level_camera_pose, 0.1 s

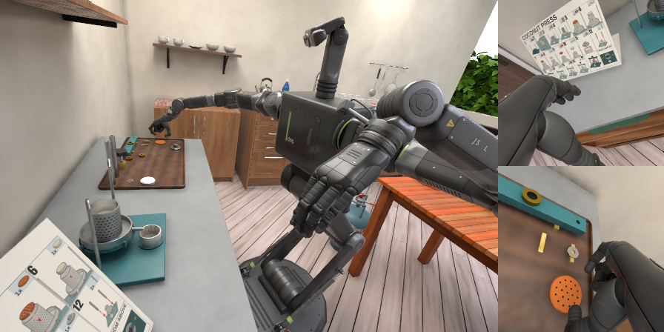R -448 491 1313, -1 100 0, -100 -1 8, 32, tips 16 15 108, 16 79 109, 6 44 74, -10 40 66, -21 39 60. L 163 240 349, 0 100 0, 87 0 49, 96, tips 15 12 123, 21 -106 124, 4 -106 125, -13 -107 122, -28 -104 102. Base. Camera 535, 5 42 91, 99 -13 0
R388623578499600500400499508032t500500500i500500500m500500500r500500500l500500500 L541560337500600500587500549096t500500500i500500500m500500500r500500500l500500500 B500500500

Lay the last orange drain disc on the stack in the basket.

R388627578499600499400499508036t499497504i499503505m501500501l501500500
